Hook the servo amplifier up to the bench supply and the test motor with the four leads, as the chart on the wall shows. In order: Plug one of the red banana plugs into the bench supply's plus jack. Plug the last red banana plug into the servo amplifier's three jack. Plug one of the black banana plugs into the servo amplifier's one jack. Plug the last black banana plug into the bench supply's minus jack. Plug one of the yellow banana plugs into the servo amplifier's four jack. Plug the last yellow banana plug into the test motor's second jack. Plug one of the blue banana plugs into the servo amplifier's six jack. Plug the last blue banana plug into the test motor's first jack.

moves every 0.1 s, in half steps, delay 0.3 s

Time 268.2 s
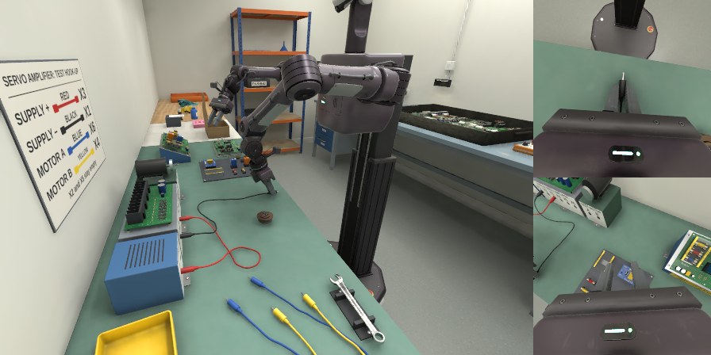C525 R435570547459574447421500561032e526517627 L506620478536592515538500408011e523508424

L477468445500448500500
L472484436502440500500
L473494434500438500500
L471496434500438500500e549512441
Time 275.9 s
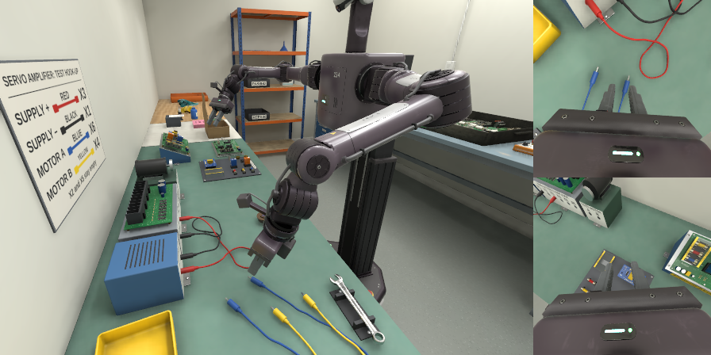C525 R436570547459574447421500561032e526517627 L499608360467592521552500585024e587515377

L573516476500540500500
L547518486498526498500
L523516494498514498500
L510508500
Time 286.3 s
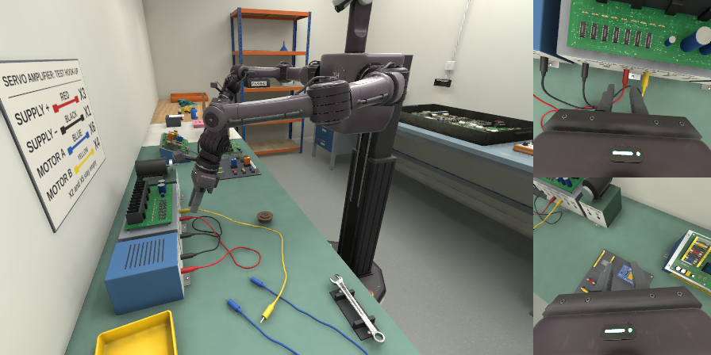C525 R436570547459574447421500561032e526517627 L447602411465592485461500592030e542520397

L564484397500484500500
L564486399500484500500
L566484400500484500500e557490477
L566484400500484500500e554488479
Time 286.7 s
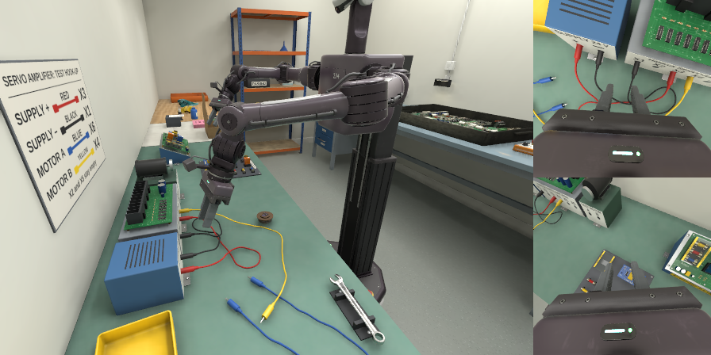C525 R436569547459574447421500561032e526518627 L461599388466592480450500587031e557518386

L564486399500484500500e548494482
L564486399500484500500e543496485
L564484399500484500500
L566484400500484500500
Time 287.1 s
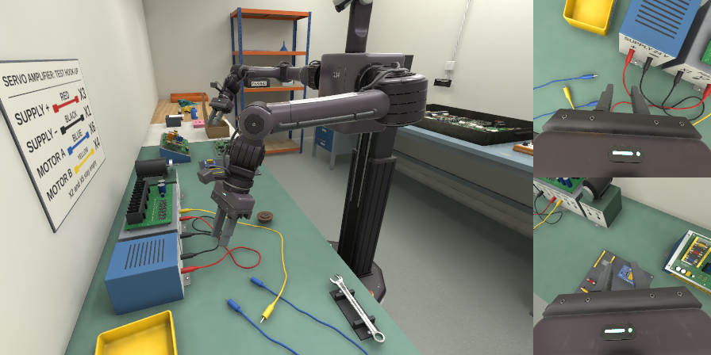C525 R436570547459574447421500561032e526517627 L475596366469592477440500580031e571516380

L566484402500484500500
L564482401500484500500
L564484401500484500500
L564484399498484500500
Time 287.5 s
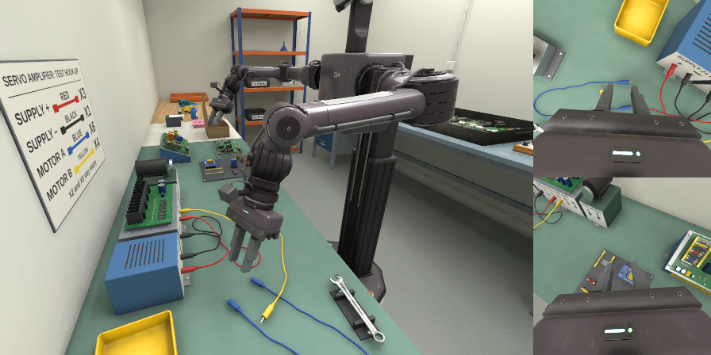C525 R436570547459574447421500561032e526517627 L489592343472592473430500572031e581516378

L563484403498484500500
L560484409500484500500e485492504
L549486427500488500500
L533488451498492500500
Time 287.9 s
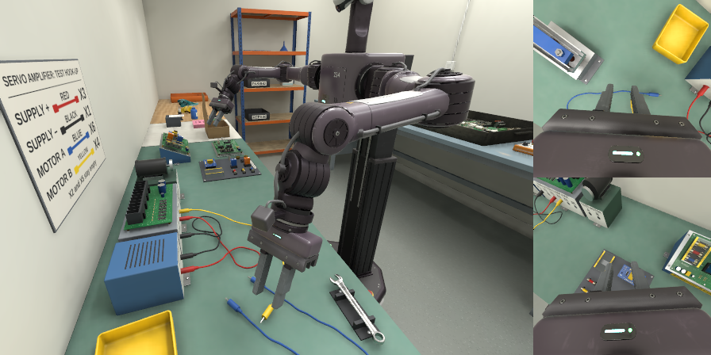C525 R436569547459574447421500561032e526517627 L503589320476592470422500563031e584516378

L518494477
L507496493
hold
hold
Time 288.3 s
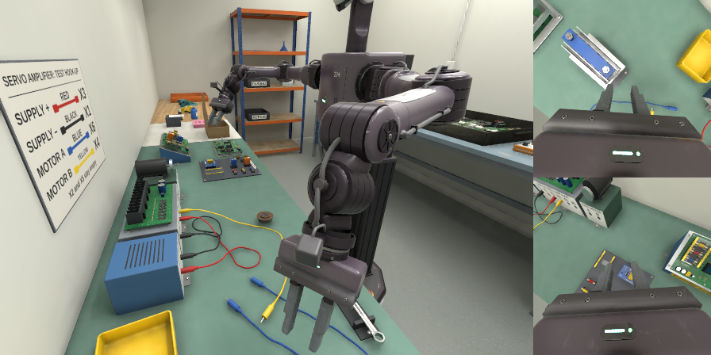C525 R436569547459574447421500561032e526517627 L513587306478592468417500556031e582515378

hold
hold
hold
L501498504
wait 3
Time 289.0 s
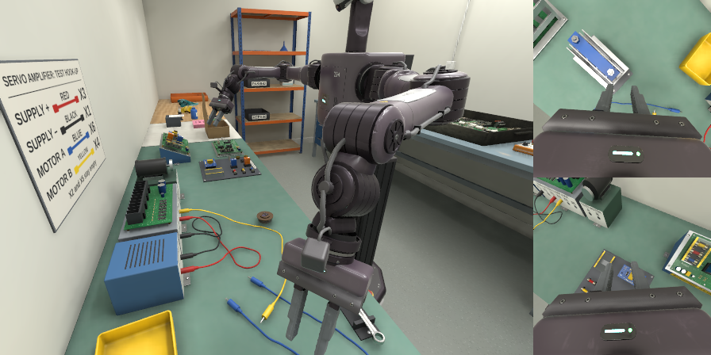C525 R436569547459574447421500561032e526517627 L513587305478592468417500556031e582515378

B500496500
B501485500
B503470500
B504457500
B504448499
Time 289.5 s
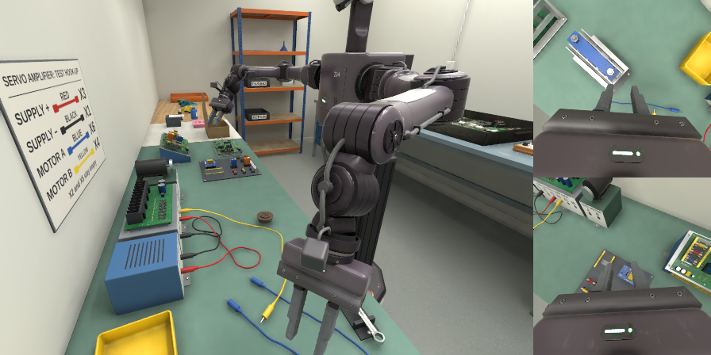C525 R436569547459574448421499561032e525517630 L513588306478592468417500556031e581515380

L498492510 B504445499
B504446500
B504451500
B504460500
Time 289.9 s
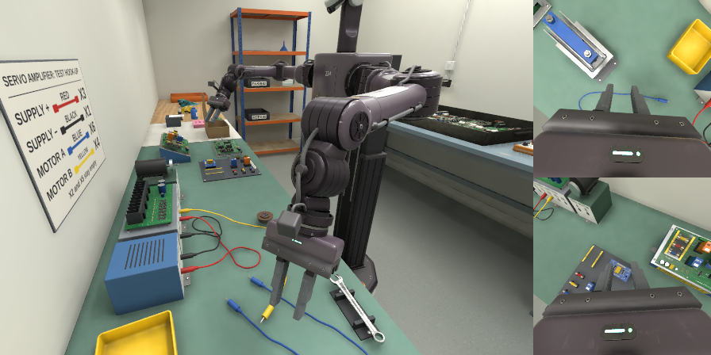C525 R428570567459574447421500562032e517517650 L504587326478592468417500556031e573515401

B503473500
B501488500
hold
hold
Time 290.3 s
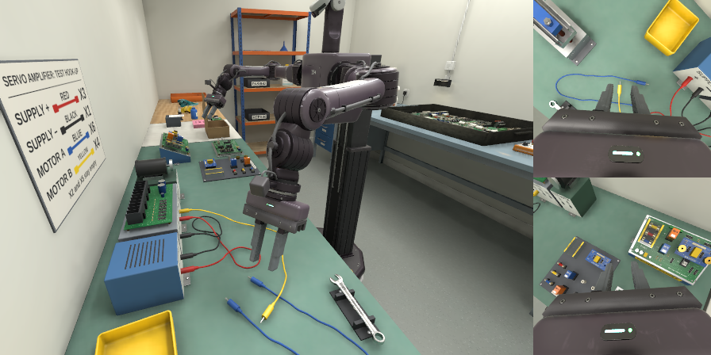C525 R420570587459574447421500562032e510517667 L497586345479592468417500556031e566515418

hold
hold
L498492510500500500500
L499494508
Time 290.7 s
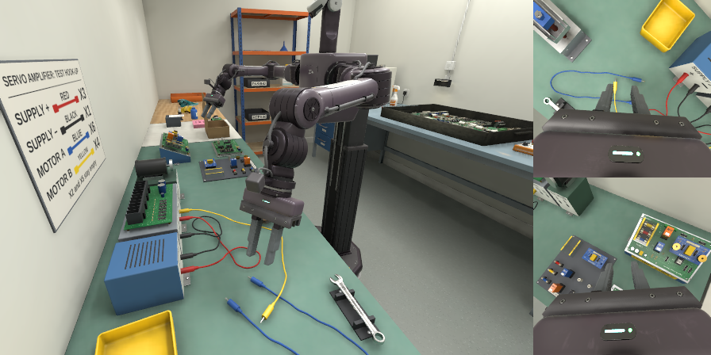C525 R420569586459574448421499561032e510517667 L497587345478592468417500556031e566515418

L502498502
hold
hold
L506518501
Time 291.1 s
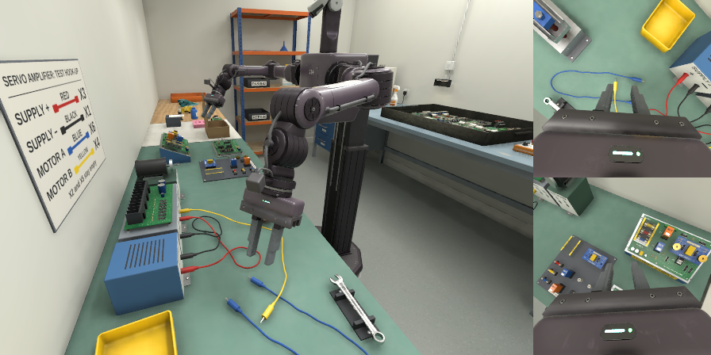C525 R420570587459574447421500562032e510517667 L496587346478592468417500556031e565515418

L508542501
L513568498
L515586496500498502500
L517592497
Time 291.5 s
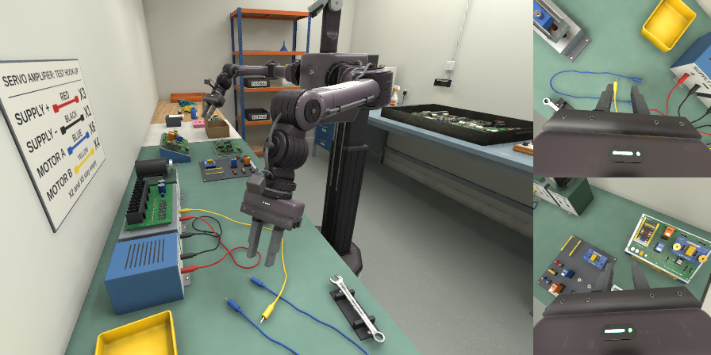C525 R420569587459574447421500562032e510517667 L497590346479592468417500556031e566516418

L517590497498498500500
L513578498
L506564501
L504542503
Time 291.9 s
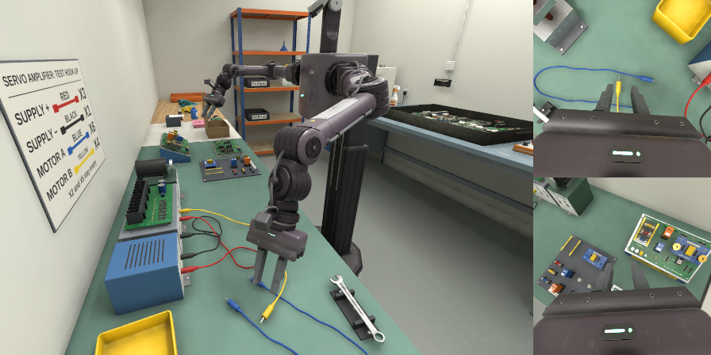C525 R420569587459574447421500562032e510517667 L500610344479592468416500555031e564524419

L501522504
L502506502
hold
hold
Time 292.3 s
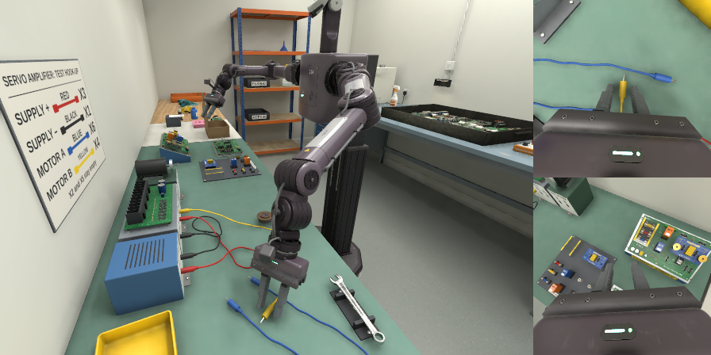C525 R420570587459574447421500562032e510517667 L501623344479592467416500555031e560529420

L502500502500500500468
hold
hold
hold
hold
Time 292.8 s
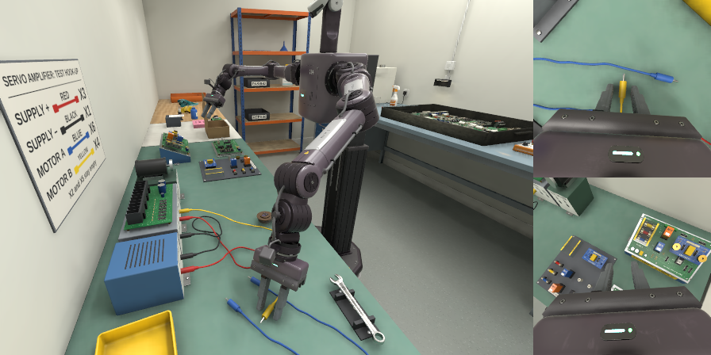C525 R420570587459574447421500562032e510517667 L501623344479592467416500555031e560530420

hold
hold
hold
L504486503
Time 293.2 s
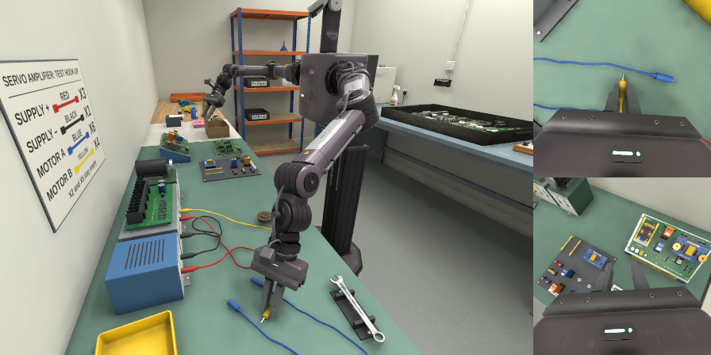C525 R420570587459574447421500562032e510517667 L501623344479592467416500555011e560530420

L501470504
L496442511500502500500
L492422523500504500500e530458491
L480424545500506500500
L468442568500508500500
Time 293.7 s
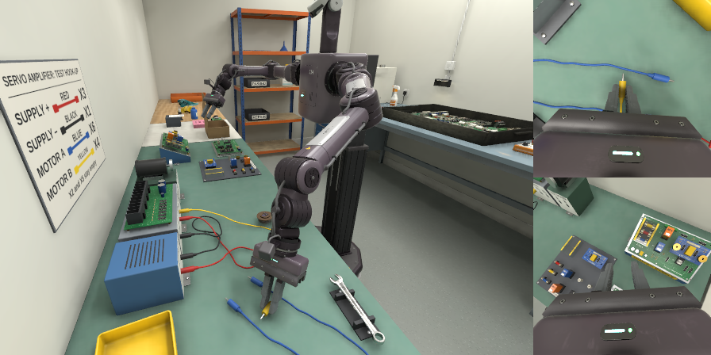C525 R420570587459574448421500562032e510517667 L500617345479592467417500555011e564526419

L457468586500512500500
L451490597500514500500
L448498603502514500500
L450498605502514500500
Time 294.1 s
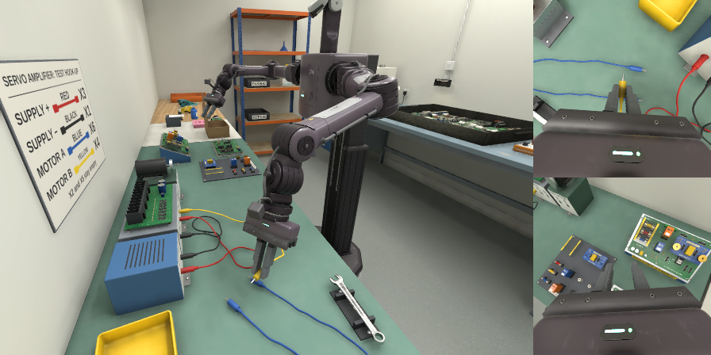C525 R420569587459574447421500562032e510517667 L493604359476592469420500561011e571520418

L450498605500514500500e480496501
L450500605500516500500e469496503
L448498605500516500500e467500503
L450498605502514500500e461506505
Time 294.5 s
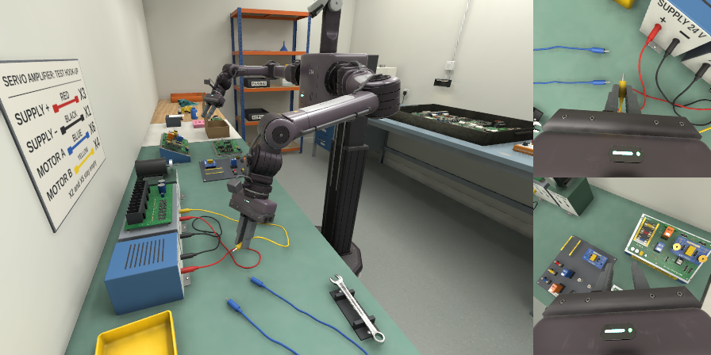C525 R420570587459574447421500562032e510517667 L482604382473592472427500569011e570520418

L448498605502514500500e452506508
L450500603500514500500e445502511
L450498603500514500500
L450498603500516500500
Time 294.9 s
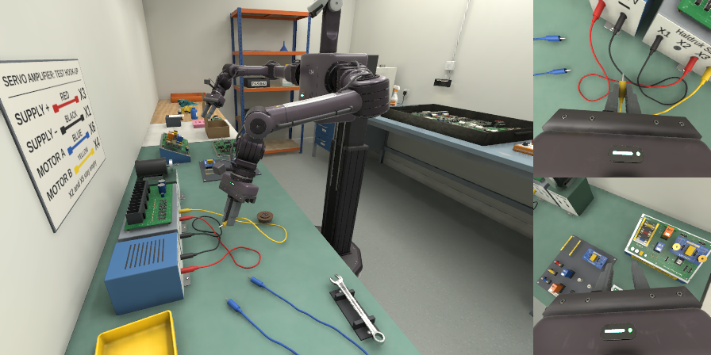C525 R420569587459574447421500562032e510517667 L470604405470592475436500577011e562520419

L450500603500516500500
L450498603500514502500e433504527
L450498603500514500500e428500532
L450498603500514500500e427502538
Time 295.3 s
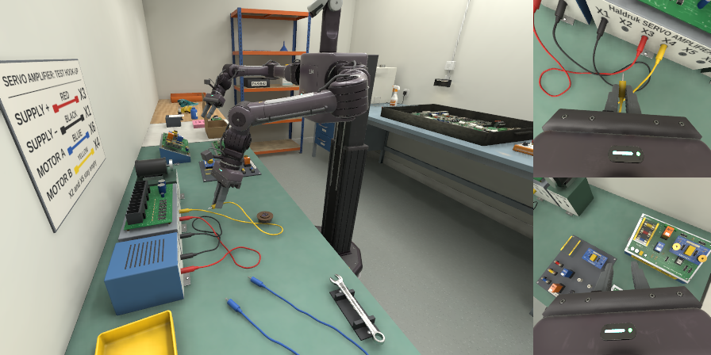C525 R420570587459574447421500562032e510516667 L458604428467592479445500584011e550521422

L450498603502514500500
L450498603502514500500
L450498603500516500500
L450498601500516502500
